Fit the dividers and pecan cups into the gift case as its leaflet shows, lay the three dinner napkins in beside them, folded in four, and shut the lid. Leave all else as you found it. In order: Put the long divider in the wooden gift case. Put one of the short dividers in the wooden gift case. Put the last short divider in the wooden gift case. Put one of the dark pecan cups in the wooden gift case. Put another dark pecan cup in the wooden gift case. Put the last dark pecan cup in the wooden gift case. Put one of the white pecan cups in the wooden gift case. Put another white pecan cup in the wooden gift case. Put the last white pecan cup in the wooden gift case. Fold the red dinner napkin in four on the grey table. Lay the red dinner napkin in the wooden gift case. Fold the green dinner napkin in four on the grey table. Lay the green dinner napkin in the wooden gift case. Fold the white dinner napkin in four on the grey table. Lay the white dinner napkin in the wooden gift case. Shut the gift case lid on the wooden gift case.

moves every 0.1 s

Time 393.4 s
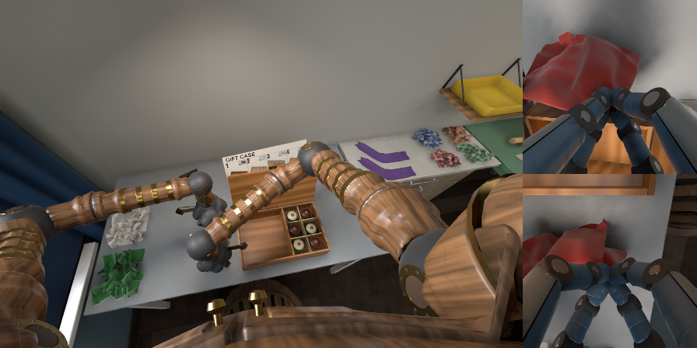C556 R455713296498599510443508418002t500488676i509499675m499509676r488499675e538622346 L449712327503599486418510557006t500511680i509501683m497485681r486498682e357616290

R521508503e518497504 L522508502
R522508503e518496504 L521508503
R522507503 L521507503
R521507503 L521506503
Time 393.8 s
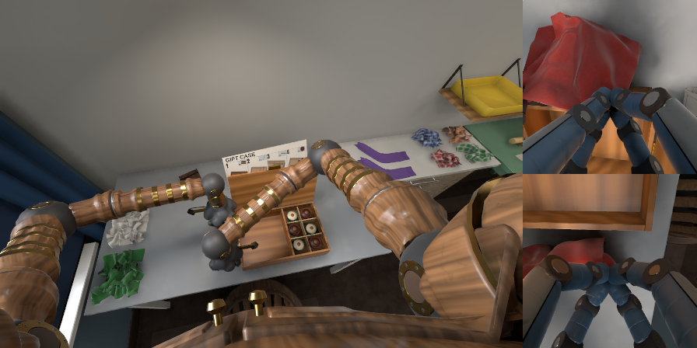C556 R464717297498599510443508418002t500488676i509499675m499509676r488499675e546622347 L458716329503599486418510557006t500511680i509501683m497485681r486498682e364620295

R521506503 L521505503
R521505503 L522505502
R522504503 L522504503
R522504503 L522503503
